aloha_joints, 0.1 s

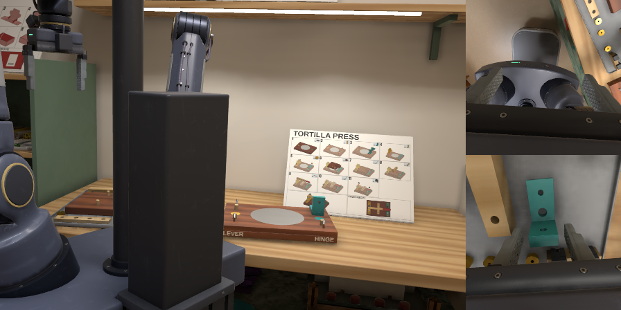R joints 13 17 -30 123 -13 30 21, 293 -412 51, 0 0 -100, -78 -63 0, 56. L joints -60 23 -6 75 -9 98 55, 305 -53 403, 0 0 -100, 0 -100 0, 110. Torso joints 579. Base. Camera -648 466 436, 62 -76 -17, -77 -64 4
[-1.052, 0.402, -0.097, 1.312, -0.162, 1.718, 0.957, 1.00, 0.235, 0.297, -0.516, 2.140, -0.232, 0.518, 0.369, 0.51, 0.579, 0.000, 0.000, 0.000]

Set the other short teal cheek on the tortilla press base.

[-1.052, 0.402, -0.097, 1.312, -0.162, 1.718, 0.957, 1.00, 0.235, 0.297, -0.515, 2.139, -0.232, 0.519, 0.369, 0.14, 0.579, 0.000, 0.000, 0.000]
